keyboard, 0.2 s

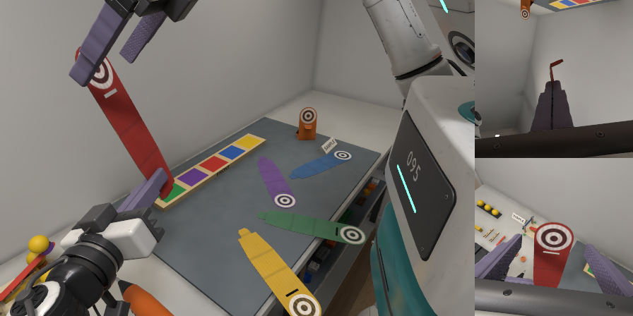R -189 116 447, -68 72 15, 23 1 97, 108. L -141 310 427, 22 0 97, -90 38 21, 0. Base. Camera 1412, 0 53 84, 100 1 0

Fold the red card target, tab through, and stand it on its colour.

R> a6 f5 w1 x26
